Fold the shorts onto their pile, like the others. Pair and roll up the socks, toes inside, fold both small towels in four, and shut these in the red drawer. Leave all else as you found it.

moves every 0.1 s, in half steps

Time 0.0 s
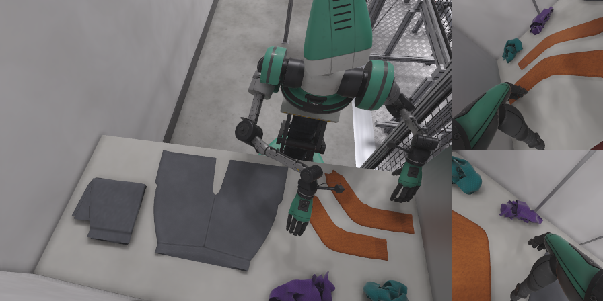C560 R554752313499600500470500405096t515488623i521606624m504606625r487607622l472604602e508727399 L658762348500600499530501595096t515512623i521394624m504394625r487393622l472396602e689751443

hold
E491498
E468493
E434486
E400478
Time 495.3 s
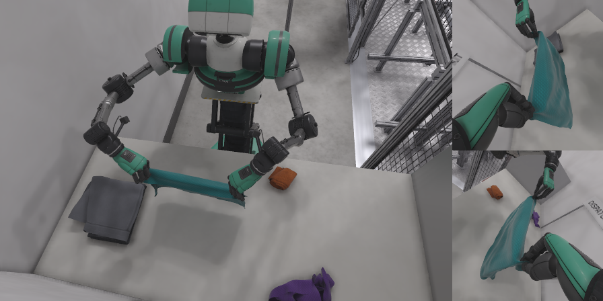C560 R409707345496598483592497460000t514540624i521550626m504550625r487547622l472549609e373689436 L497706328496598483596508528000t514455623i522449626m502450627r487453622l472451610e561712392

R502528510 L502526510
R502534512496498501500 L502532512496500501500
R501536514496498501500 L501536516
R503536518496500499500 L504536520496500501500
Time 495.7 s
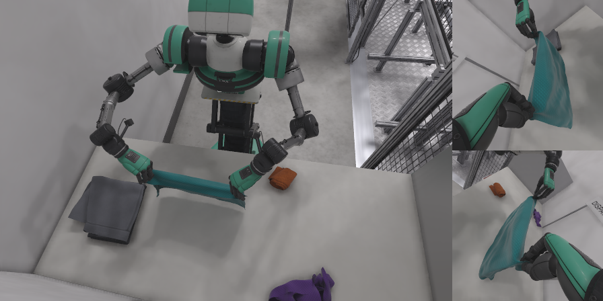C560 R409714348496598481592496461000t514540624i521550626m504550625r487547622l472549609e372691440 L497713330496598481596509528000t514455623i522449626m502450627r487453622l472451610e564716396

R504534522496500499500 L504534522496500501500e512530528
R505532526496500501500 L505532526
R505528527 L506528529498502500500
R506526531498500500500 L508526531498502498500
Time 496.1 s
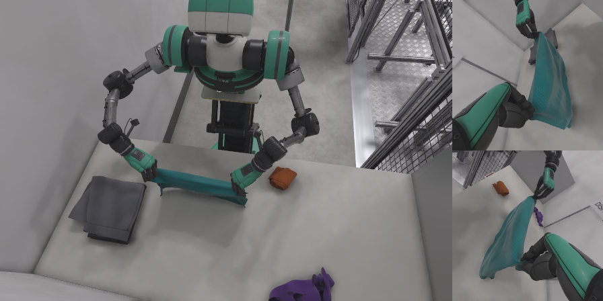C560 R411721353495597478592496461000t514540624i521550626m504550625r487547622l472549609e369694447 L498719336495598478596511527000t514455623i522449626m502450627r487453622l472451610e567722402

R506524531 L506526531498500498500
R507524533498500500500 L506524531498500500500
R507524533498500500500 L506524531498500500500
R506524531498500500500 L507524533498500500500
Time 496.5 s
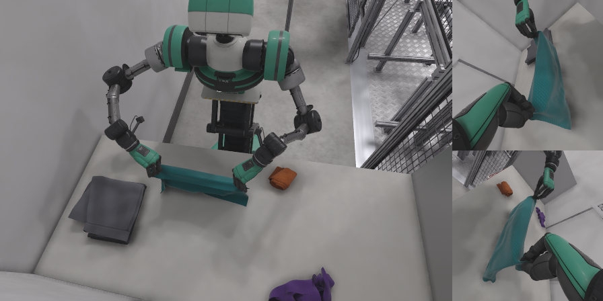C560 R412726359495597476592495460000t514540624i521550626m504550625r487547622l472549609e366694454 L499725342496597477596511527000t514455623i522449626m502450627r487453622l472451610e571726408

R506524531498500500500 L507524533498500500500
R506526531498500500500 L506524531498502500500
R507526533498498500500 L506524531498502500500
R507524533498498500500 L506524531498500500500
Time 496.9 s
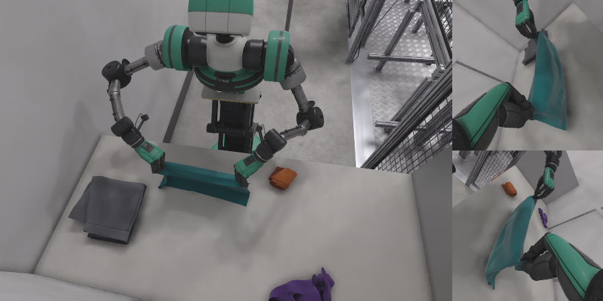C560 R413731366495597475592495461000t514540624i521550626m504550625r487547622l472549609e364693462 L501730348495597475596512527000t514455623i522449626m502450627r487453622l472451610e575729415

R506522531498500500500 L507524533498500500500
R504522532 L508524533
R504522530498500500500 L508522529
R505518526 L505518526498500500500
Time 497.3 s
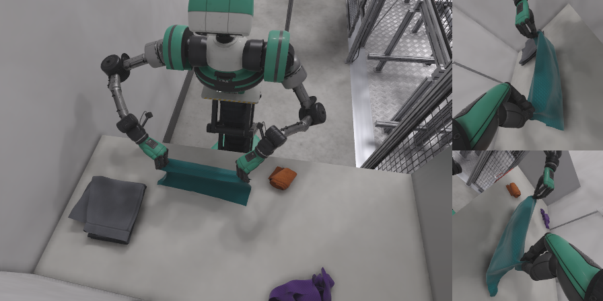C560 R415736372494596473592495461000t514540624i521550626m504550625r487547622l472549609e363690468 L502734355495596474596513527000t514455623i522449626m502450627r487453622l472451610e580731422

R504514520 L504512520
R503510514 L503510514
R502504508
L500502502
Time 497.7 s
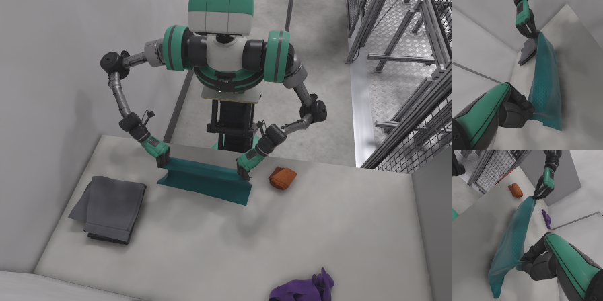C560 R415737375494596473592495461000t514540624i521550626m504550625r487547622l472549609e362689471 L502736357495596473595513527000t514455623i522449626m502450627r487453622l472451610e581732426

R500500500
hold
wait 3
R499504506498502498500 L499504504
R496510513 L498510511498500500500
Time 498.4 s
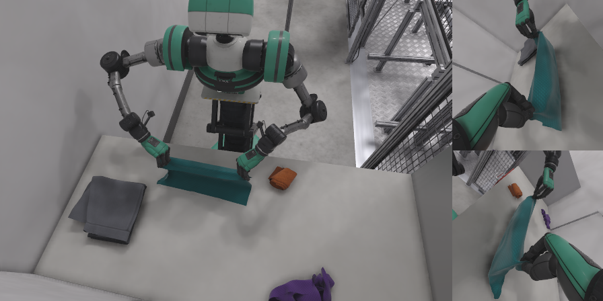C560 R415738375495596473592494460000t514540624i521550626m504550625r487547622l472549609e362688471 L502737358495596473595513527000t514455623i522449626m502450627r487453622l472451610e581732426

R496518521498504498500 L498516519498498500500
R495522527498506498500 L497520525496498501500e502512532
R498524531498508498500 L495524527
R498524529498508498500 L495524527498498500500
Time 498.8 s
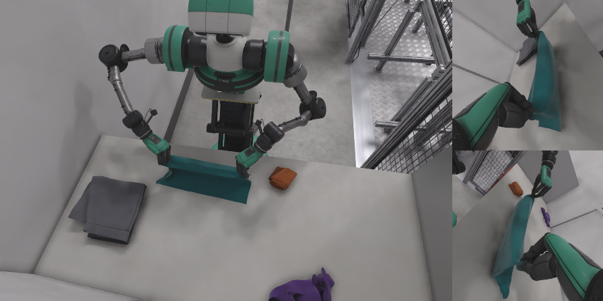C560 R414743381494596471590492456000t514540624i521550626m504550625r487547622l472549609e361684477 L501741362495596471595514528000t514455623i522449626m502450627r487453622l472451610e582734432

R498524529496508499500 L499524525498498500500
R498526531498506498500 L499524527498498500500
R498524531498506498500 L499524527498498502500
R500524531497508496500 L499524527496498503500
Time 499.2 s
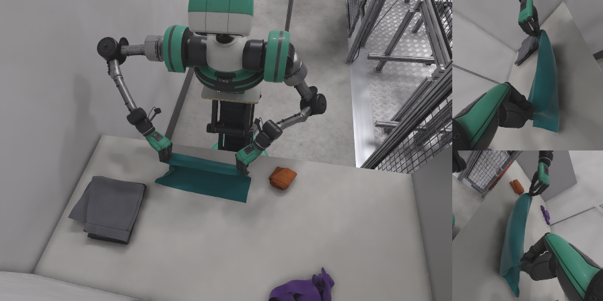C560 R414748387494595469587490452000t514540624i521550626m504550625r487547622l472549609e361678482 L501746368494595470594515529000t514455623i522449626m502450627r487453622l472451610e584734439

R500522531497508496500 L499524527496498501500
R500522533498508498500 L499522527498498500500
R502522530496506499500 L499522527498496500500
R502524530498506498500 L501522528
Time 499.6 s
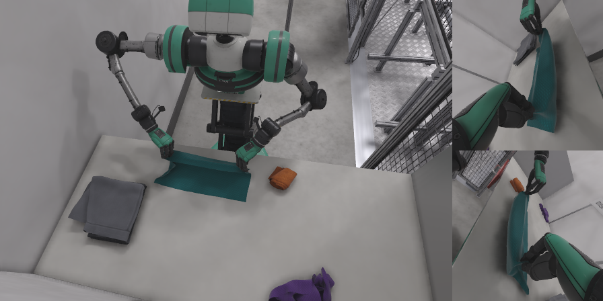C560 R414753393494594467584487448000t514540624i521550626m504550625r487547622l472549609e362673486 L501751373494594468594517531000t514455623i522449626m502450627r487453622l472451610e586735447

R501520528498506498500 L501520526498498502500
R501518526498506498500 L502516522
R502512520498504498500 L501512516498498500500
R501508514 L502510510
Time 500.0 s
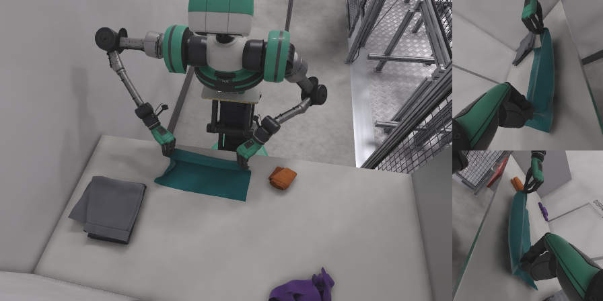C560 R414756398494594466582486445000t514540624i521550626m504550625r487547622l472549609e362669488 L501754377494594467593518532000t514455623i522449626m502450627r487453622l472451610e587734453

R501504506500502500500 L501506506
hold
hold
hold
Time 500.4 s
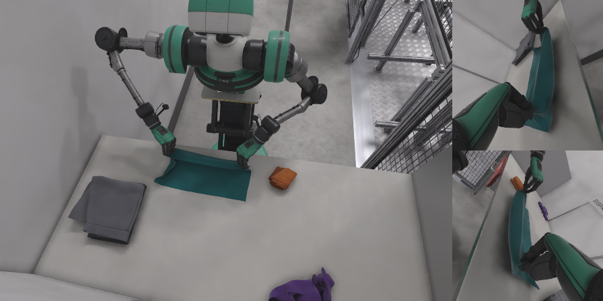C560 R415756398494594466582486444000t514540624i521550626m504550625r487547622l472549609e362669488 L501755378494594467593518532000t514455623i522449626m502450627r487453622l472451610e587733455

hold
hold
hold
hold
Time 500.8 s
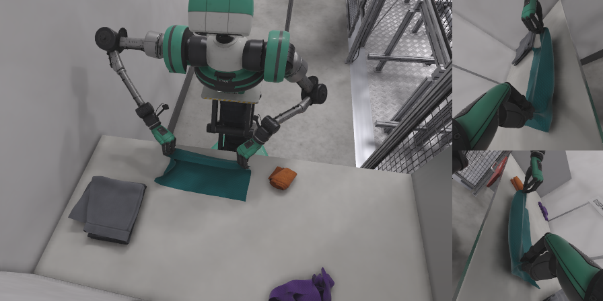C560 R415756398494594466582486445000t514540624i521550626m504550625r487547622l472549609e362669488 L501755378494594467593518532000t514455623i522449626m502450627r487453622l472451610e587734454

hold
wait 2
R498494498 L498498498
R493490495502498500500 L495496497
R490484492504496501500 L491496494502500500500
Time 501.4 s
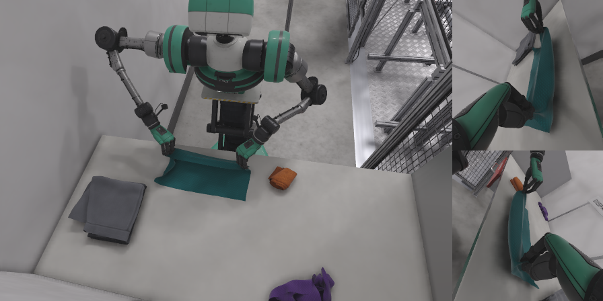C560 R414755398494594467582486445000t514540624i521550626m504550625r487547622l472549609e362668488 L501754377494594467593518532000t514455623i522449626m502450627r487453622l472451610e587734454

R487478488504496501500 L489494494504500499500
R487476486504496501500 L488494492504500499500
R487476486506496501500 L489494494504500499500
R487476486506496501500 L489494494504500501500
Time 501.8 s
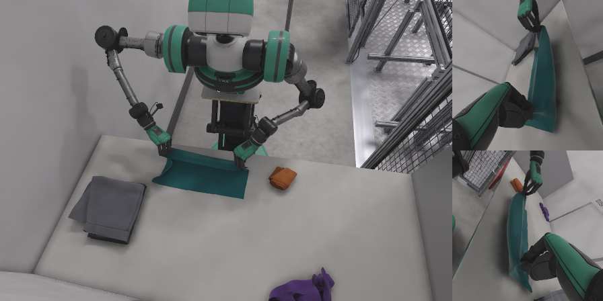C560 R411750395494595470584489447000t514540624i521550626m504550625r487547622l472549609e363668488 L498753376494595470593516533000t514455623i522449626m502450627r487453622l472451610e584736450

R487474484504496501500 L487494494504500501500
R487476484504496501500 L487494494504500499500
R487476484506496501500 L487494494
R487478484506494501500 L487494496504500499500
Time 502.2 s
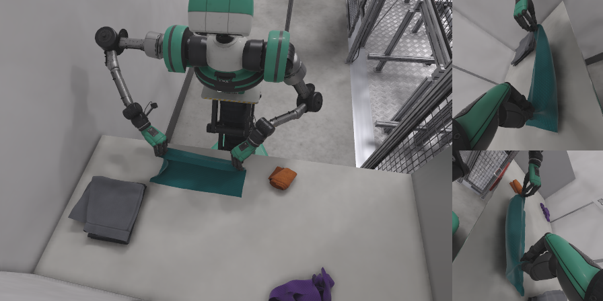C560 R408745392494596474586491449000t514540624i521550626m504550625r487547622l472549609e362669487 L495752375494596472593515533000t514455623i522449626m502450627r487453622l472451610e582737446

R487478484506494501500 L487494498
R487478484506494499500 L487494498504500499500
R487476484506494499500 L487496498
R487478484504496501500 L487496498502500500500
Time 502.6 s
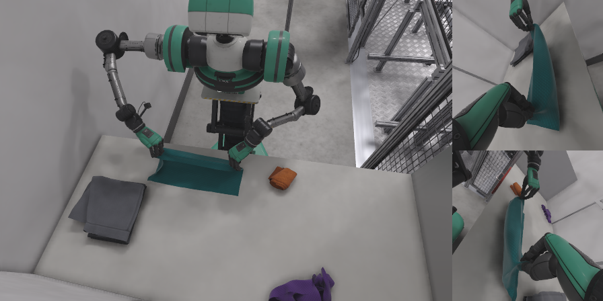C560 R406741389496597478588493453000t514540624i521550626m504550625r487547622l472549609e362672485 L493751375495597474593514533000t514455623i522449626m502450627r487453622l472451610e579739443

R489482486504496501500 L489496498502500500500
R492488491 L492496500
R495490493502498500500 L496498499502500500500
hold
